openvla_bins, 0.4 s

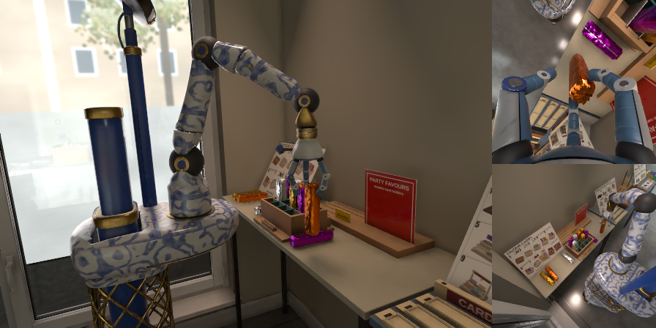R 182 73 860, 6 98 17, 91 -13 40, 54, tips 0 -39 147, 29 16 148, -29 15 148. Base. Camera 449, -5 -98 -18

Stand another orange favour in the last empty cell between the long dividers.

105 101 194 128 130 129 70 128 128 128 128 128 128 128 128 128 128 128 128
